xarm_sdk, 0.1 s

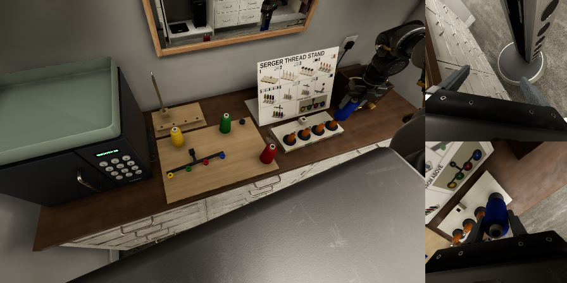R 397 -769 1064, 0 0 -100, -52 -85 0, 48. L 123 202 909, -9 -66 -75, -57 65 -51, 110. Base. Head -22 57. Camera 115 -26 1621, 50 -20 -84, -37 -93 0
right.set_servo_cartesian([397.3, -768.9, 1063.7, 180.0, 0.2, -31.6])
right.set_gripper_position(370)
left.set_servo_cartesian([122.9, 201.5, 909.5, -145.8, -25.6, -155.0])
left.set_gripper_position(850)
base.move(0.0, 0.0, 0.0)
head.move(-22.0, 57.1)

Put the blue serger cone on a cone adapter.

right.set_servo_cartesian([397.3, -769.1, 1035.6, 180.0, 0.1, -31.5])
right.set_gripper_position(293)
left.set_servo_cartesian([123.0, 201.3, 909.5, -145.8, -25.7, -155.0])
head.move(-21.8, 57.1)
